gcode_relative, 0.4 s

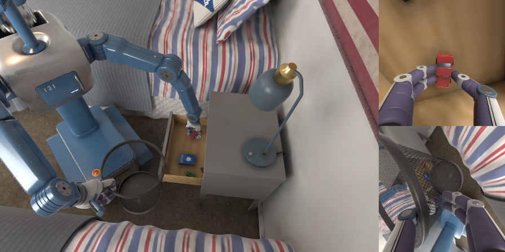R 634 -50 482, -8 45 -89, 15 -88 -46, 0, tips 0 -9 144, 12 8 145, -12 8 145. L 426 514 45, -3 8 -100, -93 -36 0, 27, tips 0 26 145, 12 -18 147, -12 -18 146. Camera 990 -12 1256, -43 37 -83, 63 78 2

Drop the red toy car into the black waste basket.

T1 G91 G1 X0.0 Y0.0 Z0.0 A0.0 B0.0 C0.0 S0.0
T2 G91 G1 X-14.7 Y-18.6 Z22.8 A-3.6 B-0.5 C0.0 S9.9
T2 M100 (index) 0.0 2.2 -0.5
T2 M100 (middle) 0.0 -1.6 0.9
